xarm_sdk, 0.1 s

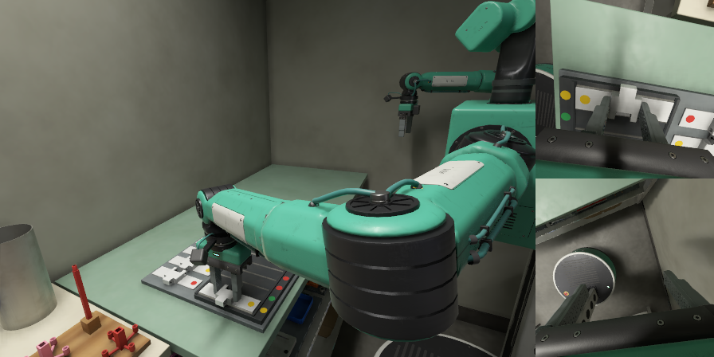R 360 -450 267, 0 0 -100, 0 -100 0, 110. L 479 532 44, 0 1 -100, 98 18 0, 41. Base. Camera 84 869 465, 59 -75 -30, -79 -61 -4
right.set_servo_cartesian([360.1, -450.2, 267.2, -179.9, 0.1, 0.0])
right.set_gripper_position(850)
left.set_servo_cartesian([479.2, 531.8, 44.4, -179.9, -0.6, 100.1])
left.set_gripper_position(318)
base.move(0.0, 0.0, 0.0)

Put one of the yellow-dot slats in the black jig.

right.set_servo_cartesian([360.6, -450.1, 267.0, -179.9, 0.1, 0.0])
left.set_servo_cartesian([480.0, 532.0, 43.4, -179.8, -0.6, 100.0])
left.set_gripper_position(418)
base.move(0.0, 0.1, 0.0)
